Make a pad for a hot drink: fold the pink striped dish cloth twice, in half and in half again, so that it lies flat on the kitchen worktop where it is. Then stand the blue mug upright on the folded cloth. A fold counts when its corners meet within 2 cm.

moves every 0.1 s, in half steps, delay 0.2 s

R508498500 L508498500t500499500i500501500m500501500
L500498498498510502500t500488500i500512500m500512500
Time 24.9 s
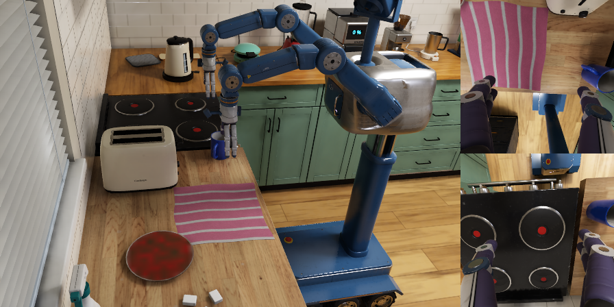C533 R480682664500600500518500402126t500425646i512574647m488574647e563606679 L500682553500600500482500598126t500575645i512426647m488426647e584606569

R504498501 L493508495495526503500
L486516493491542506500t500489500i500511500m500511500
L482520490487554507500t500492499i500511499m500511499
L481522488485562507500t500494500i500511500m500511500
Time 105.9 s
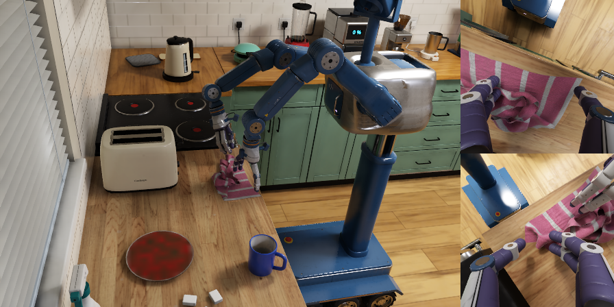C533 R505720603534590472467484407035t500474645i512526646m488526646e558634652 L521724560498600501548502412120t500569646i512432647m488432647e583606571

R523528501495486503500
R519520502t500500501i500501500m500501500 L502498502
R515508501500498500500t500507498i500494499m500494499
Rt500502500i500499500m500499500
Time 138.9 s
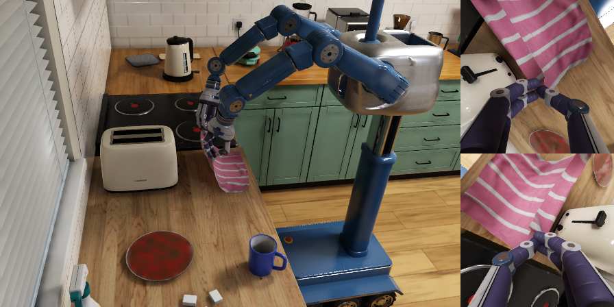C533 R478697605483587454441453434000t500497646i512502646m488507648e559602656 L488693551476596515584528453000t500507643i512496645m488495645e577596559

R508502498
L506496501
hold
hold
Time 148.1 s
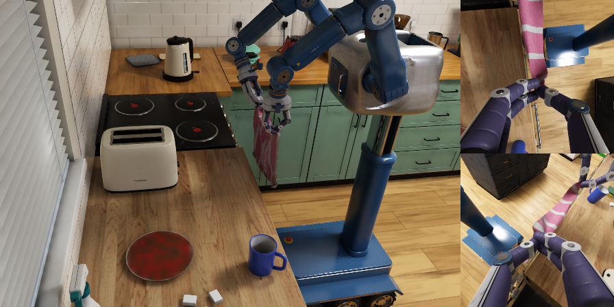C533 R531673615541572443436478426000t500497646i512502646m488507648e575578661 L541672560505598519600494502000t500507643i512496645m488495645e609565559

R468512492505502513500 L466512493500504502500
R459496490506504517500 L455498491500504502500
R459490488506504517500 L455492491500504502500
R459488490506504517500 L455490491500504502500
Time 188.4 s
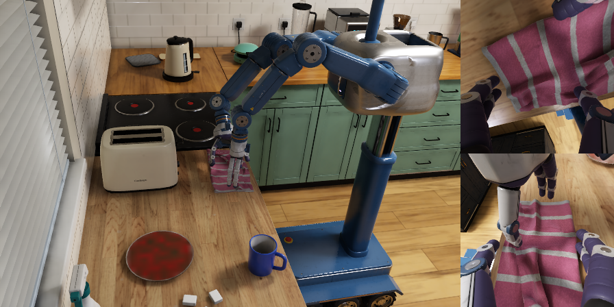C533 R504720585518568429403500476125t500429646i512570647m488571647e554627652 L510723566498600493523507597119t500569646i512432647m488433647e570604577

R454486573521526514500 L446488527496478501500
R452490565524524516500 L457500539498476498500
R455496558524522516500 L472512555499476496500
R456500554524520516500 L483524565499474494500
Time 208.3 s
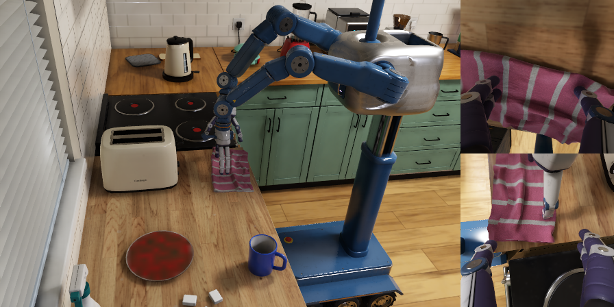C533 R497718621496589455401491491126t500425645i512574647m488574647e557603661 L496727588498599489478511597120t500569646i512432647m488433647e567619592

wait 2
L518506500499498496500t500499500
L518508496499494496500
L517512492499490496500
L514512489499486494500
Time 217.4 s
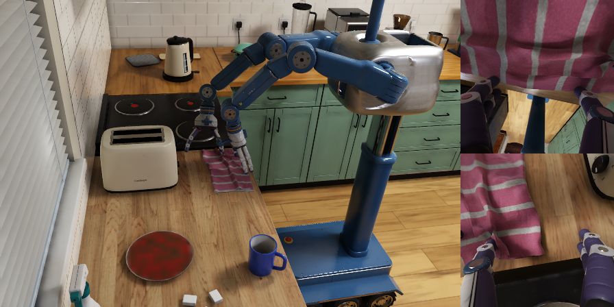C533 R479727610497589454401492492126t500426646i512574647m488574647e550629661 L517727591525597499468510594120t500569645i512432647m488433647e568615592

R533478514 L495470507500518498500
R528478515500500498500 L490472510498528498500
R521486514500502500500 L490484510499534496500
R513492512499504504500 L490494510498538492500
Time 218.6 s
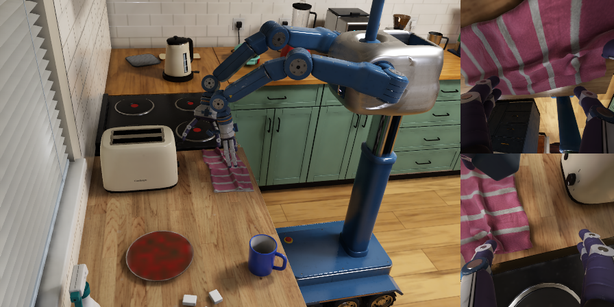C533 R475717612486587453402482497126t500425645i512574647m488574647e551618661 L509722593527595486511511599119t500569645i512432647m488433647e566622594

hold
hold
R521502502 L531506500
hold
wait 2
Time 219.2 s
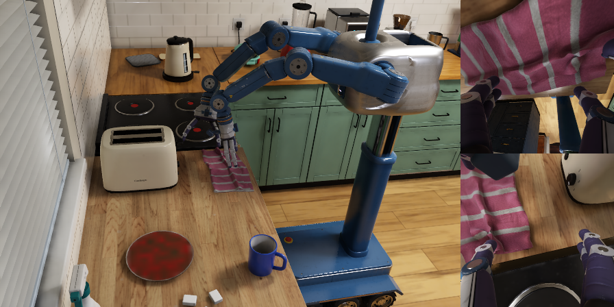C533 R475717612486587453402482496126t500425645i512574647m488574647e551618661 L509722593527595486511511599119t500569645i512432647m488433647e567622594

Rt500510500i500489500m500489500
Rt500513500i500488500m500488500 L529506500499498496500
R519502502t500512500i500489499m500489499 L531506502499496496500
Rt500508500i500490499m500490499 L531506502501492494500
R518500500500500500500t500506500i500489500m500489500 L529506504501490494500
Rt500506500i500488500m500488500 L531506504501488494500
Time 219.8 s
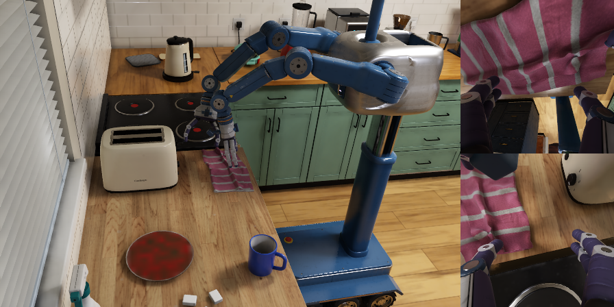C533 R475718612486587453402482496109t500437646i512562647m488562647e551618661 L509722593527595487509511599119t500569645i512432647m488433647e567621595

R518500498t500506500i500488500m500488500 L531504504501488496500
R518500498t500507500i500488500m500488500 L531504504501486496500
R518500498500500500500t500507500i500488500m500488500 L532506506501484496500
R518500500t500508500i500488500m500488500 L534506505501484494500
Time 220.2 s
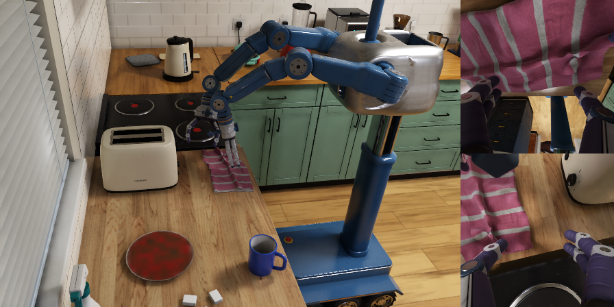C533 R475717612485587454402481497086t500445646i512548647m488548647e552617661 L510722594528595490500510599119t500569645i512432647m488433647e567621594

R516498499500500500500t500509500i500488500m500488500 L532506506501484494500
R516498499500500502500t500509500i500488500m500488500 L532506506501484496500
R516500497t500509500i500488500m500488500 L532508508501484496500
Rt500510500i500489500m500489500 L530508508501484496500
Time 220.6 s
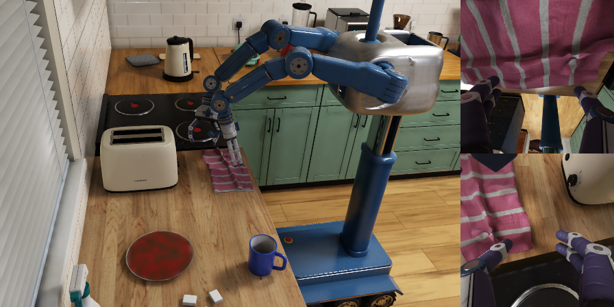C533 R476717611484588454402481497066t500453646i512536647m488536647e552617660 L511722596529595494489510599119t500569645i512432647m488433647e567621594

R514500497t500512500i500495500m500495500 L530508506501484496500
R514502497500500502500t500512500i500496500m500496500 L527508505501486496500
R516506497t500512500 L526508505501488496500
R516506497t500502499i500496499m500496499 L526510507501490496500
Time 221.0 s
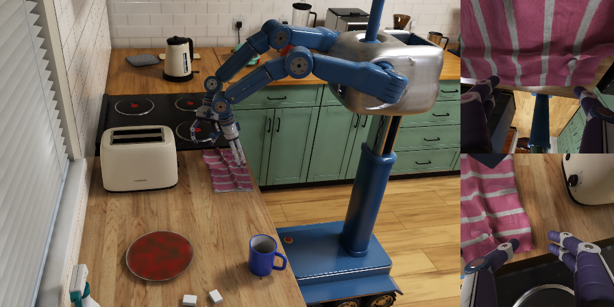C533 R476718611483588455402480497043t500464646i512524647m488524647e552616660 L512723597530595498477509597119t500569645i512432647m488433647e567620593

R514506497t500505498i500494498m500494498 L527510505501492496500
R512508498t500503499i500498499m500498499 L525510503501494496500
R512508498t500509498i500496499m500496499 L523508501
R512508498498500502500t500512498i500494499m500494499 L523508501
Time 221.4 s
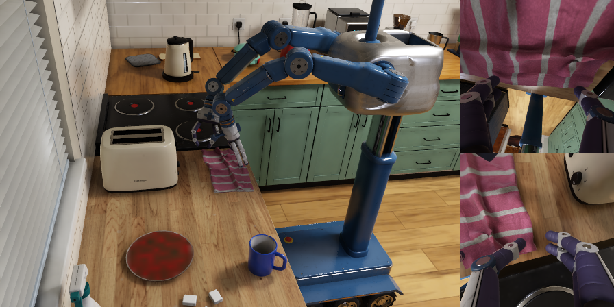C533 R477720611482588456402479497031t500473645i512520646m488520646e553617659 L513724598530595501470509595119t500569645i512432647m488433647e566621593

R512508500t500500501i500503501m500503501 L525508501
R512508500 L525508501
R512506500 L523508501
R512506500 L523508501
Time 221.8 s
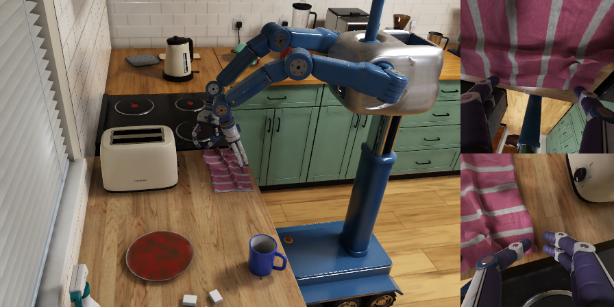C533 R477723610482588456402478498016t500483644i512516645m488516645e552619658 L513725598531595502468508594119t500569645i512432647m488433647e566621593

R512506500 L524508499
R512504500
L525506501
R510498500
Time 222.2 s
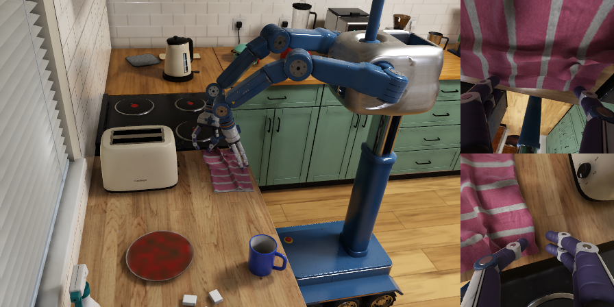C533 R477725610482588456402478498027t500477645i512521646m488521646e552620659 L513726598530595502468508595119t500569645i512432647m488433647e566622593

hold
R512496500
hold
hold
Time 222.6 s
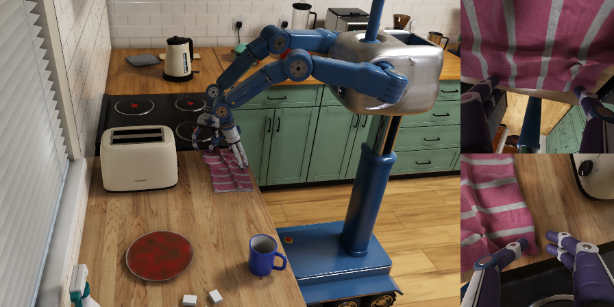C533 R477726610482588456402478498028t500477645i512521646m488521646e552621659 L513727598530595502468508595119t500569645i512432647m488433647e566622593

R512500498 L524506499
R512504500 L524508499
R512506500 L525508501
R512502500 L525508501
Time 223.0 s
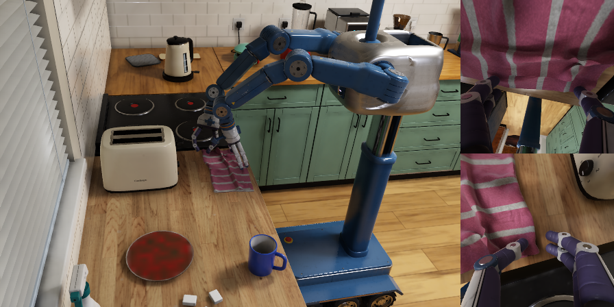C533 R477727610482588456402478498028t500477645i512521646m488521646e552622659 L513727598530595502468508595119t500569645i512432647m488433647e566623592

hold
R512498500
hold
hold
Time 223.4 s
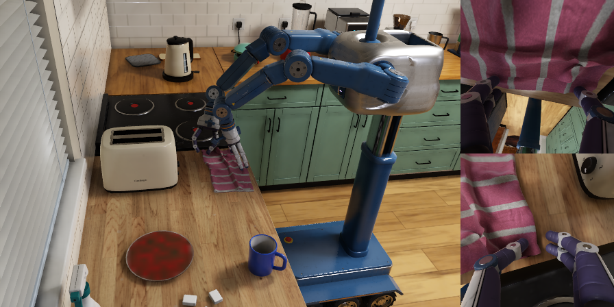C533 R477727610482588456402478498027t500477645i512521646m488521646e551622659 L513727598530595502468508595119t500569645i512432647m488433647e566623592

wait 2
Lt500501500
R512500500 L527506503499500496500
L531504504
R512498500 L534502505500500498500
L534502505t500499501
Rt500498501 L532500508
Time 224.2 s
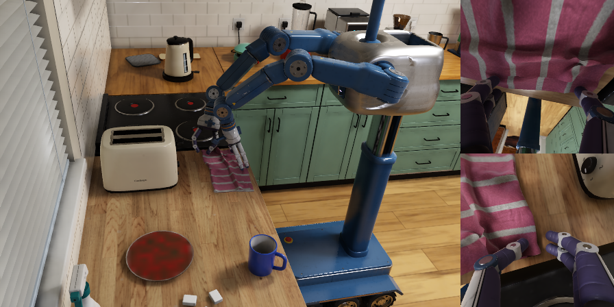C533 R477727610482588456402478498027t500478645i512521646m488521646e551623659 L514727599530595502468508594120t500570645i512432647m488433647e566622593

R510500498 L528500508
L528500507500500500500
R512498500 L524500505
Lt500498500
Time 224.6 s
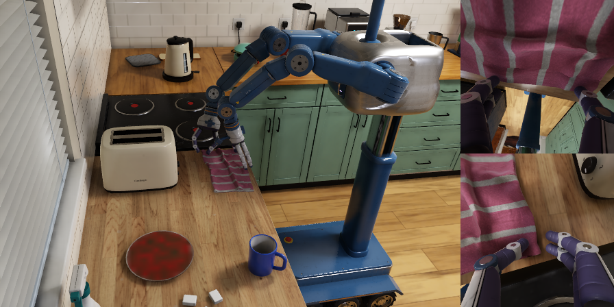C533 R477727610482588456402478498027t500477645i512521646m488521646e551623659 L518727600530595502468508594120t500570646i512432647m488433647e567617595

hold
Rt500498501
hold
R512492498 L508490498t500497501
R514480497498496500500 L508476490500502500500
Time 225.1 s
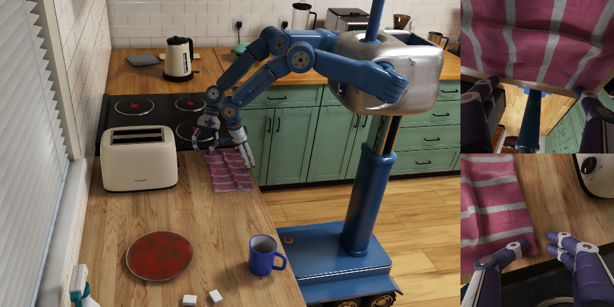C533 R477727610482588456402478498027t500477645i512521646m488521646e551623659 L520728600529596502467508594120t500570645i512432647m488433647e568616596

R520472496496494499500 L509470474499502504500t500499501
R527472494493494497500t500500499 L512476457497502507500t500501500
R531478494491492498500t500501499 L515488444498502509500
R533482491491492498500 L516496440498502509500
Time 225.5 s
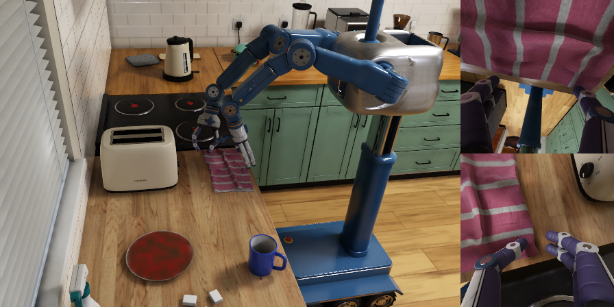C533 R478725610483588455402479496029t500476646i512521646m488521646e552620659 L520724597529596501468508594118t500568646i512432647m488433647e569613595

R540488488491490498500 L512498451
R555492481489488496500 L508500470498500502500
R565494478487486497500 L507500482
R571494477487486497500 L508502488
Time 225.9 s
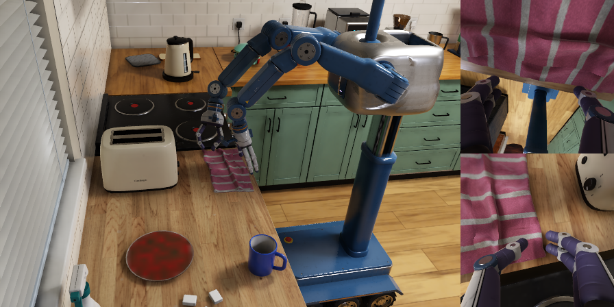C533 R484722608488585449402481491028t500477645i512521646m488521646e554615658 L522723584524597500468508594119t500569646i512432647m488433647e570607588

R569496478487486497500 L510504490
R569500476487486495500 L508506490
R555510481489488496500 L507508493
R534526489 L505512497
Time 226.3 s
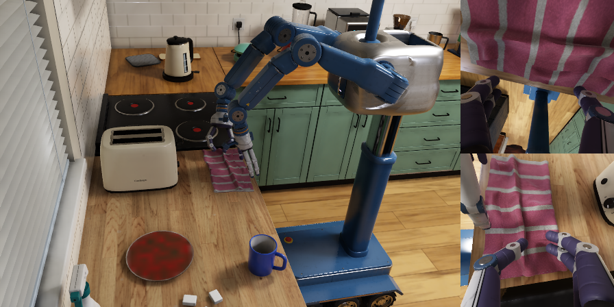C533 R495721604494582443403482485028t500477645i512521646m488521646e556612655 L522724581523597499467509594119t500569646i512432647m488433647e569607586

R520528496 L504510501
hold
R508500500 L505498503
hold
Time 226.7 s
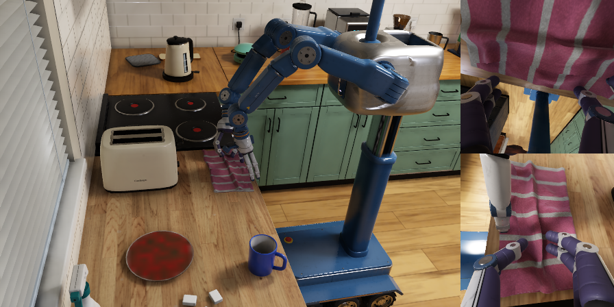C533 R502726601498579439403483481028t500477645i512521646m488521646e556614654 L523727580523597499467509594119t500569646i512432647m488433647e569609585

hold
R510500500 L505498503
R510502500498502502500 L503500504
R510502500
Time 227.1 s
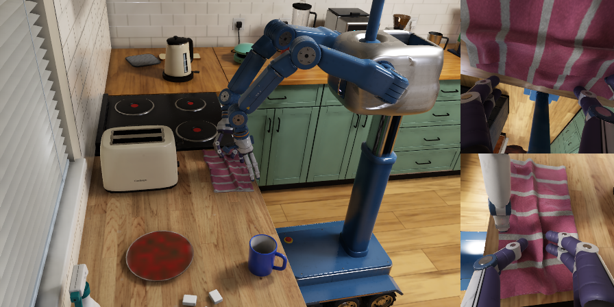C533 R502726601498579439403483481028t500477645i512521646m488521646e555615654 L523727580523597499467509594119t500569646i512432647m488433647e569609585

R510502498 L505500503
R510500498498500502500
hold
Lt500500499
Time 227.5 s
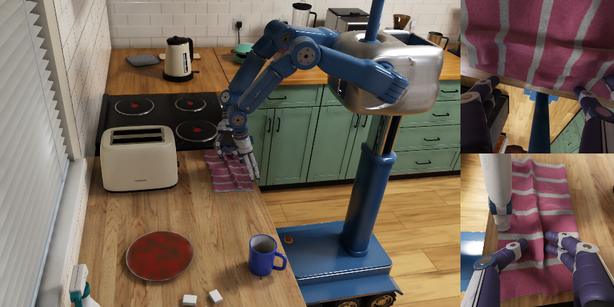C533 R502727601497579439403482482028t500477645i512521646m488521646e555615654 L523727580523597499467509594119t500569646i512432647m488433647e569609585

hold
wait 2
Rt500504500i500496500m500496500 L505500503
R506498499 Lt500500501
Rt500504500i500496500m500496500 L505500503
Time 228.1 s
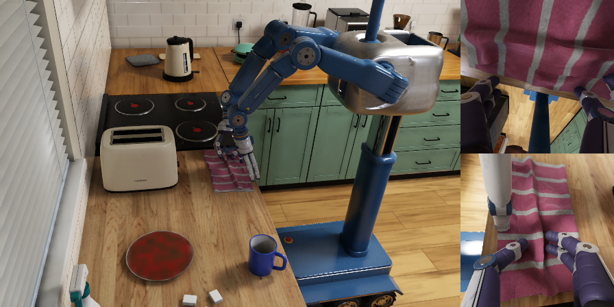C533 R502728601496579439404481482028t500477645i512521646m488521646e555615654 L523727580523597499467509594119t500569645i512432647m488433647e568609585

R504498499t500504500i500496500m500496500
Rt500504500i500496500m500496500
R506498501t500504500i500496500m500496500
R506496499t500504500i500496500m500496500
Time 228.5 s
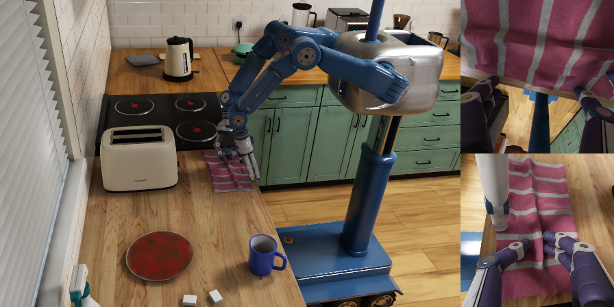C533 R501728601496579439404481482018t500482645i512517646m488517646e555616654 L523727580523597500467508594119t500569646i512432647m488433647e568609585

R506496499t500504500i500496500m500496500
R506496499t500504500i500496500m500495500
R506498499t500504500i500496500m500495500
Rt500504500i500495500m500495500
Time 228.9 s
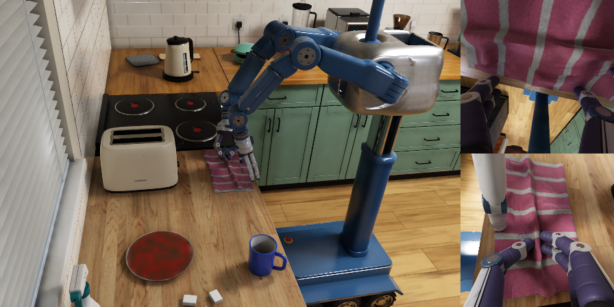C533 R501728601496579439404481482008t500487645i512512646m488512647e555616654 L523727580523597500467508594119t500569646i512432647m488433647e568609585

R508498500t500505500m500495500
Rt500505500i500495500m500494500
Rt500505500i500495500m500494499
Rt500505500i500495500m500493499
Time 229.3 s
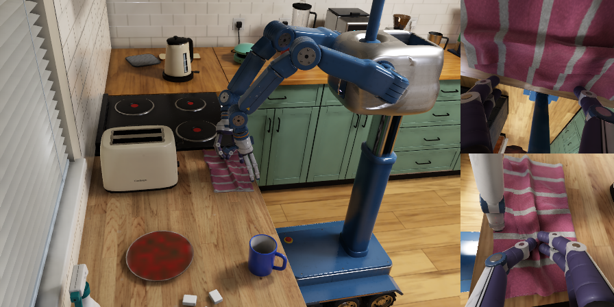C533 R500727601496579439404481482000t500491645i512508646m488509647e555616654 L523727580523597500467508594119t500569646i512432647m488433647e568609585

Rt500505500i500495500m500493499 Lt500500499
Rt500505500m500493499
Rt500504498i500497499m500495498
Rt500510495i500492496m500490495
